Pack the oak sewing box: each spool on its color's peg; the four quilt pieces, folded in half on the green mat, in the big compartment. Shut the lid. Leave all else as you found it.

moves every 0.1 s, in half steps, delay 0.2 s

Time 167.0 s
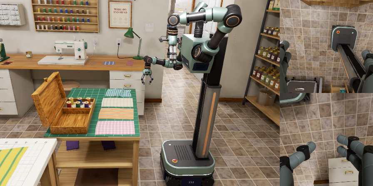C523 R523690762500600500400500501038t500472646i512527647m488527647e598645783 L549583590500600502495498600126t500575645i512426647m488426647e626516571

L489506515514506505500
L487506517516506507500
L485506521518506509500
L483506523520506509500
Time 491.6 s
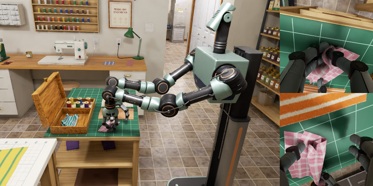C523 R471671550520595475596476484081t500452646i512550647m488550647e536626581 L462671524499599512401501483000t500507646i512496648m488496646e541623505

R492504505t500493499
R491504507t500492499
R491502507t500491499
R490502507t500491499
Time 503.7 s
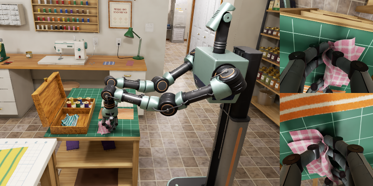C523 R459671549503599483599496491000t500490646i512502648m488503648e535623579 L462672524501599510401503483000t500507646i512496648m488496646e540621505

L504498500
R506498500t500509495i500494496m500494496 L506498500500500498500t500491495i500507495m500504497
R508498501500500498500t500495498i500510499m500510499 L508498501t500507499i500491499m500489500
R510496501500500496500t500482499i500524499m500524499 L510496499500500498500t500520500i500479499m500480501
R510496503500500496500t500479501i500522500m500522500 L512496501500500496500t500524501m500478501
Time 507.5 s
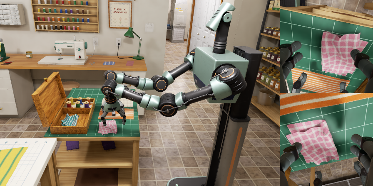C523 R463662548510597478599488491092t500445646i512554647m488554647e534621580 L467662524508598516402511483092t500555646i512446647m488446647e540622504

R494508496t500499500 L504508500496500502500
R494506496 L504508500496502502500
R496508496502500500500 L506510500496502500500
R498510496504500500500 L504510500496500500500
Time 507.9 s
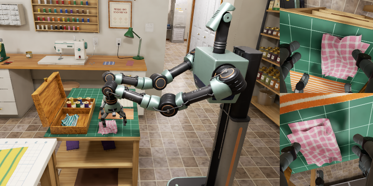C523 R461664547510597480599488490096t500443646i512556647m488556647e532618579 L467664524508599513402510483095t500557646i512444647m488444647e540622505

R498510498 L504510500
R500512498 L504512500
R502510500 L504512500
R504510500 L504512500
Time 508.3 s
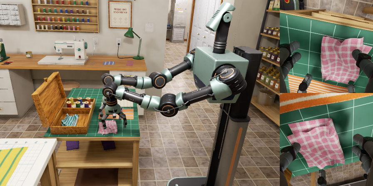C523 R460667546510598481599488490096t500443646i512556647m488556647e531615579 L468667524508599511402510483095t500557646i512444647m488444647e541623506

R504512502 L502512498
R504512500 L502512498
R504510500 L502510500
R504508500 L504508500
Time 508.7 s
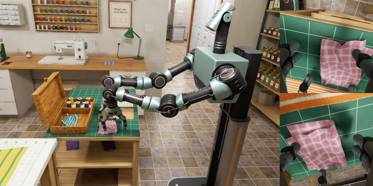C523 R460670546510598481599488490096t500443646i512556647m488556647e531616579 L468670524508599511402510483095t500557646i512444647m488444647e541624506

R504506502 L504506500
R504504502
L502500500
hold
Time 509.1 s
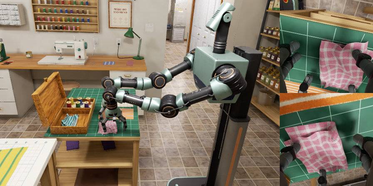C523 R460672546510598481599488490096t500443646i512556647m488556647e531616579 L468672524508599511402510483095t500557646i512444647m488444647e542624506

hold
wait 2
R506498500
hold
L504500500
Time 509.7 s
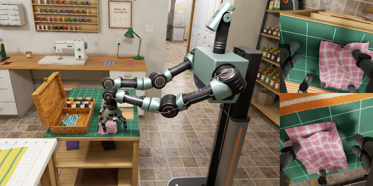C523 R460672546510598481599488490096t500443646i512556647m488556647e531616579 L468672524508599511402510483095t500557646i512444647m488444647e542624506

R504498500
R504500500
L500498500
R504500504 L498500504
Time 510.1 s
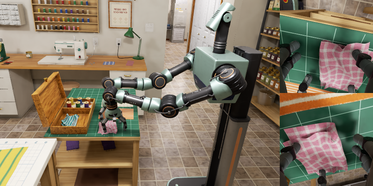C523 R460672546510598481599488490096t500443646i512556647m488556647e531616579 L468673524508599511402510483095t500557646i512444647m488444647e542624506

R506500506 L496500504
R505500508 L496500506
R505500510 L494500506t500501500
R505500510500500500500 L494500506
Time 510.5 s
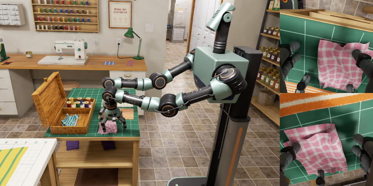C523 R460673547510598481599488490096t500443645i512556647m488556647e531617579 L467673524508599511402510483095t500556646i512444647m488444647e541623506

R505500508 L494500506
R505500508 L494500506
R505500508t500501500 L494500506t500503500
R505500508 L496500506
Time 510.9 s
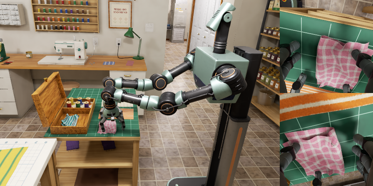C523 R461673548509598481599489490097t500442645i512556647m488556647e532619580 L465673525508599511402509483094t500556646i512444647m488444647e539620505

R505500508 L496498506
R503500508 L494498506
R504500506 L496500504t500503499
R504500504
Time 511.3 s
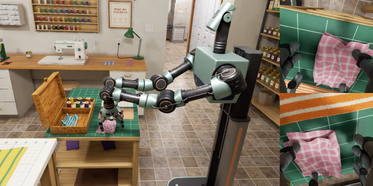C523 R461673550509598481599489491096t500443645i512556647m488556647e533620581 L463673527508599511402509483096t500557646i512444647m488444647e537617505

hold
hold
Rt500509500i500492500m500493500 L504496500t500491501i500507500m500508500
R504498502t500512500i500488500m500489500 Lt500487501i500511500m500511500
R504494502i500488500m500489500 L504492500i500511500m500511500
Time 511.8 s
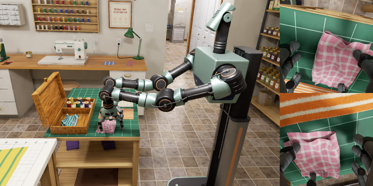C523 R461673550509598481599489491096t500443645i512556647m488556647e533621581 L462673527508599511402509483097t500558645i512444647m488445647e536615505

R506490500500500500500t500508500i500488500m500489500 L504490500t500492500i500511500m500511500
R504486498t500505500i500488500m500489500 L506488498i500511500m500512500
R504486498t500504500i500488500m500488500 L506486498t500496500i500511500m500512500
R504484498t500506500i500489500m500488500 L506486498t500494500i500512500m500512500
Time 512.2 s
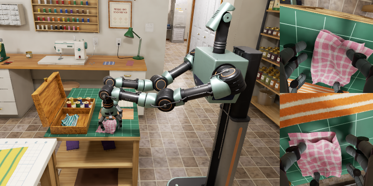C523 R461672551509598481599489490070t500455645i512541647m488543647e533621581 L462672527508599511402510483070t500545646i512458647m488458647e536615505

R506486498500500502500t500510500i500495500m500495500 L504486498500500502500t500492500i500505500m500505500
R506488498t500512500i500496500m500494500 L506488498t500489500i500506500m500505500
R506488496t500501500m500497500 L506488498t500499499i500502499m500502499
R506488496t500504499i500493499m500492499 L506490498t500496499i500506499m500506499
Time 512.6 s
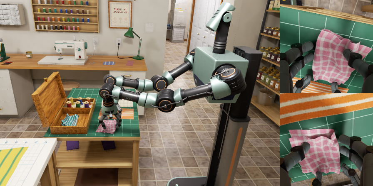C523 R462669550509598481599489490051t500463645i512530647m488532647e534622580 L463669527507599511402509483052t500538646i512468647m488469647e537616506

R508490497502498500500t500501500i500499500m500499500 L506492498498502500500t500496500i500502500m500501500
R510492497502498498500t500507499i500497499m500496499 L508492499
R510492495502500498500t500502500i500502500m500502500 L508492499t500496500
R510492495504500498500t500502500i500499500m500499500 L508494497498500498500t500496499i500505499m500505499
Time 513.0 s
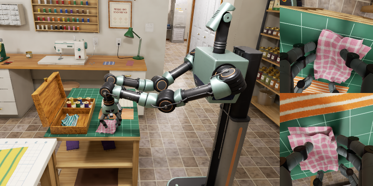C523 R462668550509598482599490491042t500468645i512527646m488527647e534622580 L463668526507599510402509484043t500532645i512473647m488473646e537617506

R512494495504500498500t500501501i500502501m500502501 L508496497t500498500i500500499m500499500
R510494495502500496500m500501500 L508496497i500499500m500499500
R510496497i500501500 L508496497
R508496497
